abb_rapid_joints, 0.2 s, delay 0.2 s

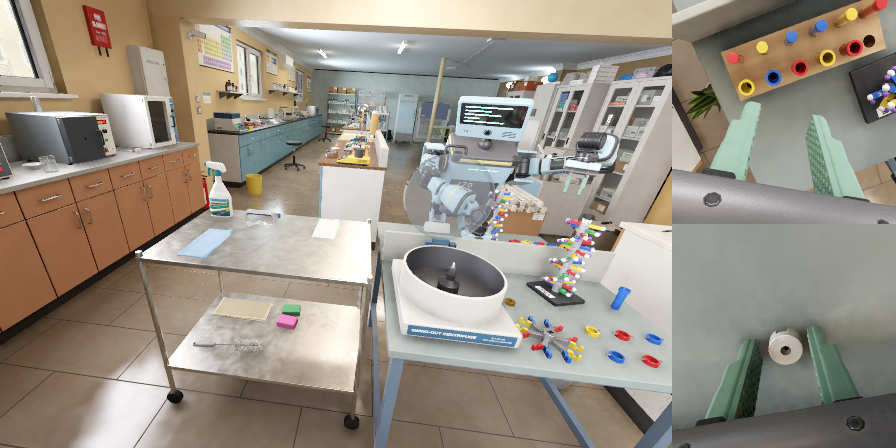R joints 117 15 -105 63 -86 74 -138, 624 -114 14, 0 1 -100, -9 100 1, 36. L joints 144 50 -86 99 -77 95 20, 536 248 334, 21 -13 -97, -52 -85 0, 36. Torso joints 346. Base. Camera 1801 -595 618, -91 -10 -40, -14 99 6
T_ROB_R: MoveAbsJ [117.1,15.4,-104.8,62.7,-86.0,73.6,-138.1], vmax, fine, tool0;
T_ROB_R: g_MoveTo 35.9;
T_ROB_L: MoveAbsJ [143.9,49.9,-86.1,98.7,-76.7,94.6,19.9], vmax, fine, tool0;
T_ROB_L: g_MoveTo 36.4;
Set_torso [345.6];
Set_base [0.0,0.0,0.0];

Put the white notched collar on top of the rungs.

T_ROB_R: g_MoveTo 0.0;
Set_base [0.1,0.0,0.0];
